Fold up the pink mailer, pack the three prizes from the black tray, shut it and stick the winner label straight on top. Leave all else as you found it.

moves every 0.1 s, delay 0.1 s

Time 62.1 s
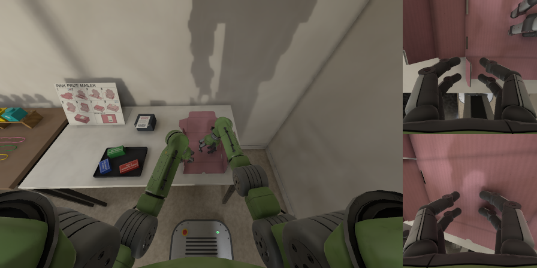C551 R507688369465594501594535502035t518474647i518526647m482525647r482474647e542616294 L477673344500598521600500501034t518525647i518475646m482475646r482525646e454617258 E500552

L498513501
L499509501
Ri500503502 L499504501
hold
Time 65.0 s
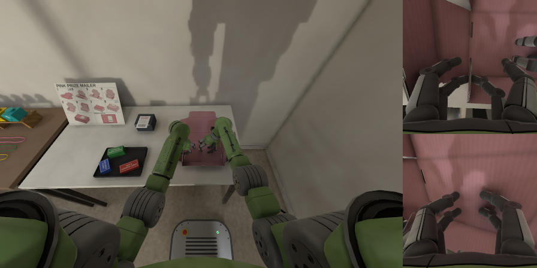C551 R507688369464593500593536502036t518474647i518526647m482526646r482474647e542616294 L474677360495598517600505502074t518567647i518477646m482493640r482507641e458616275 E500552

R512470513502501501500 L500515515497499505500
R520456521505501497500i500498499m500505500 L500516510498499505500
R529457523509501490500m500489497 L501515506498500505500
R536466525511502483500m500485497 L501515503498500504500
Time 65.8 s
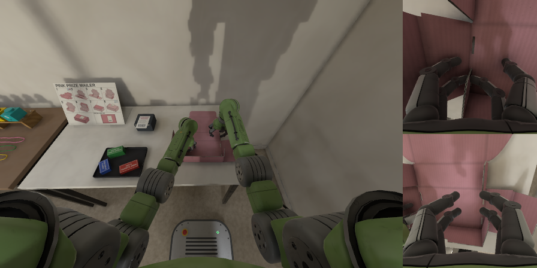C552 R527666386489598517599510503035t518474647i518526647m482527647r482474647e544607299 L474687368483598510598517502074t518567647i518477646m482492640r482506639e464615288 E500552

R507504513502501494500 L499516495t500502499
L499517495t501506499
L499517495t501508498
Li500501501
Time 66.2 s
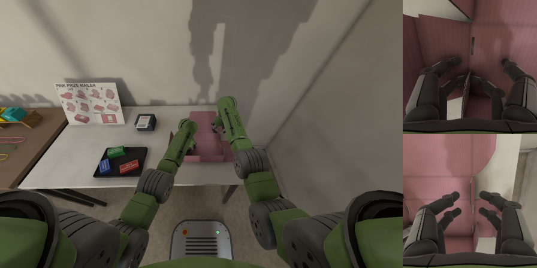C552 R532667393499598521600500502035t518474647i518526647m482526647r482474647e543606304 L474688369484598511599515503074t518567647i518477646m482492640r482505639e464616289 E500552

Lt502510497
hold
hold
hold
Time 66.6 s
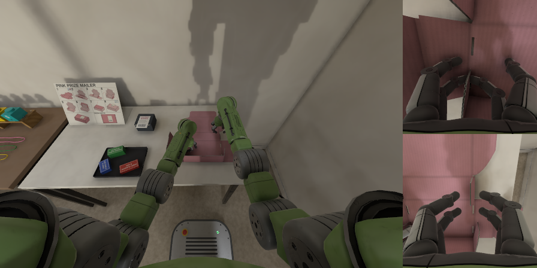C552 R531668393499598521600500502035t518474647i518526647m482526647r482474647e543606304 L474688369485598511599515503079t519573645i518478647m482492640r482505639e463616289 E500552

hold
R501507502 L499518495
R501514503500501500500 L499521495
R501516503 L499522495
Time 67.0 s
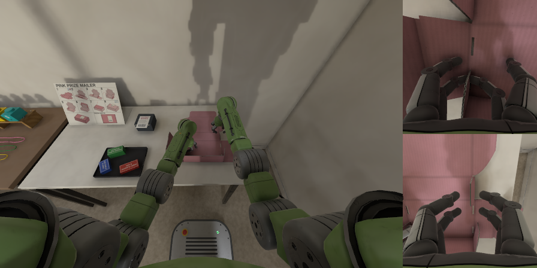C552 R532669394499598521600500502035t518474647i518526647m482526647r482474647e543606305 L474688369485598511599514503080t520574645i518478647m482492640r482505639e463616289 E500552

R502516504 Lt498490502i500498499
R502516505 Lt497486503i500497499
R501516505500501500500 Lt496483504i500496499
R501516504 Lt496482505
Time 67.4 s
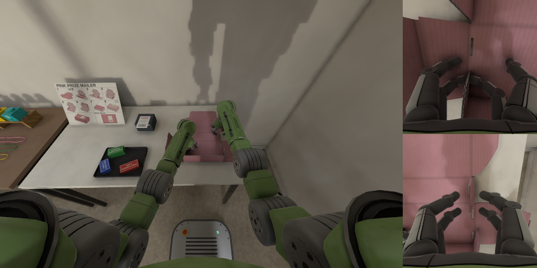C551 R532675395500598521600500501035t518474647i518526647m482526647r482474647e543608307 L475689370487598512599512503079t519573644i518477646m482491640r482505638e463617289 E500552

R501514503 Lt497484506
R500509502 Lt497488506i500500501
hold
L496520493
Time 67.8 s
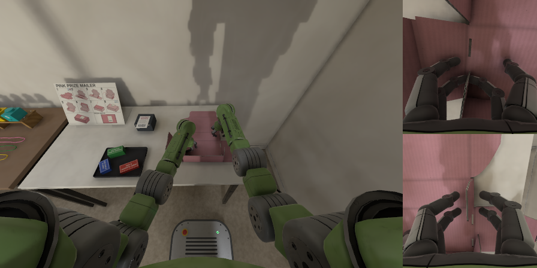C551 R532681396500598521600500500035t518474647i518526647m482526647r482474647e542609308 L475689370489599513599511503079t517570646i518475646m482490641r482504639e462617288 E500552

Lt502497499i500502500
Rt500511500i500492500m500495500r500505500 Lt503497498i500503501
Rt500513500i500487496 Lt504499496i500504501
Rt500514499i500487496r500504500 Lt503496499
